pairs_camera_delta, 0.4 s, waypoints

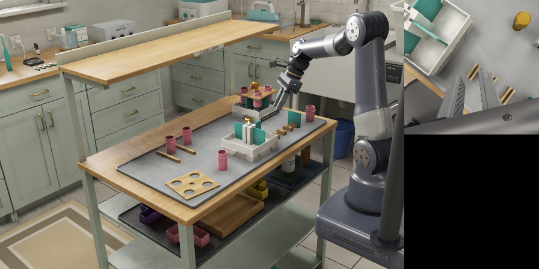R 287 -110 1663, -37 87 34, -14 -41 90, 22. Base. Camera 761, -5 -90 -42

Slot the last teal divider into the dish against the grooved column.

position x=+52 y=-9 z=+35 rotation rx=+1.4 ry=+23.7 rz=+10.9 | base forward=+0 left=+0 turn_left=+0.0
